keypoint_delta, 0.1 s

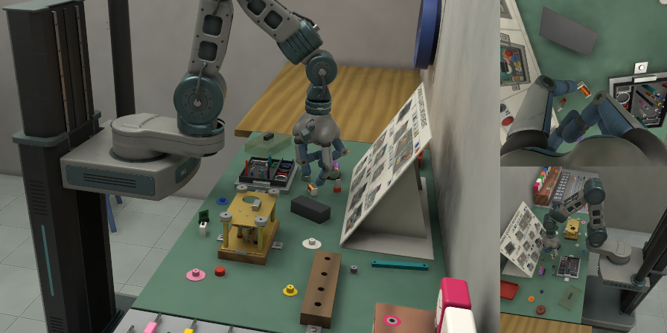R 163 562 1245, 0 100 0, -41 0 91, 40, tips 0 -29 157, -23 0 98, 0 30 157, -21 0 124. Base. Camera 617, 1 40 92, 100 -2 0

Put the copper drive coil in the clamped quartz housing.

R499502501500499499501499499t500500500i500500500m500500500r500500500 B500500500
